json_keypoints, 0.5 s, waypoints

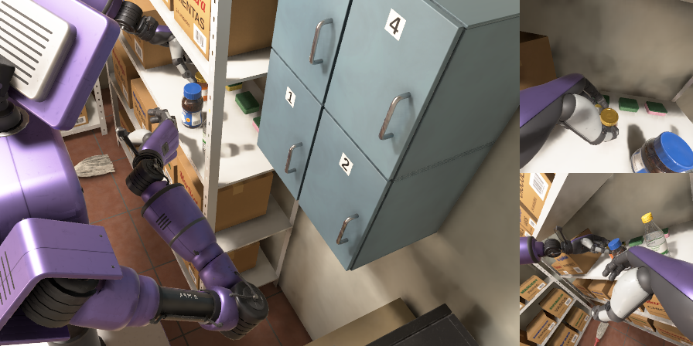R 418 329 113, -21 90 -37, 97 23 0, 101, tips 26 18 218, 42 145 219, 11 146 219, -17 70 116, -37 68 104. L 733 512 105, 23 -66 -72, -95 -32 0, 39, tips 26 -38 218, 27 -130 219, 11 -78 111, -18 -74 99, -39 -73 90. Camera 72 -918 1320, 39 55 -74, 88 -47 11
{"right": {"points": [443.0, 221.1, 158.1, 358.8, 315.8, 113.2, 476.9, 343.1, 113.0], "thumb": [25.9, 18.0, 217.7], "index": [41.7, 145.2, 219.3], "middle": [11.4, 145.7, 219.2], "ring": [-17.1, 70.3, 115.8], "little": [-37.0, 68.4, 104.3]}, "left": {"points": [705.9, 591.7, 191.2, 704.8, 502.9, 105.2, 761.0, 521.9, 105.3], "thumb": [26.1, -38.2, 218.0], "index": [27.0, -129.7, 219.1], "middle": [11.0, -77.8, 110.8], "ring": [-17.6, -74.1, 99.2], "little": [-39.3, -72.9, 89.7]}}

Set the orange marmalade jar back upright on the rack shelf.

{"right": {"points": [443.0, 220.9, 158.1, 358.3, 315.5, 113.6, 476.7, 343.0, 113.0], "thumb": [26.0, 18.2, 217.8], "index": [41.8, 145.4, 219.3], "middle": [11.4, 146.1, 219.2], "ring": [-17.2, 70.7, 115.6], "little": [-36.9, 68.5, 104.0]}, "left": {"points": [674.2, 603.3, 231.3, 666.5, 512.5, 145.2, 735.4, 535.5, 145.4], "thumb": [26.1, -27.0, 217.4], "index": [26.7, -135.4, 219.0], "middle": [11.0, -76.2, 129.2], "ring": [-17.4, -70.7, 113.9], "little": [-37.7, -70.4, 100.9]}}
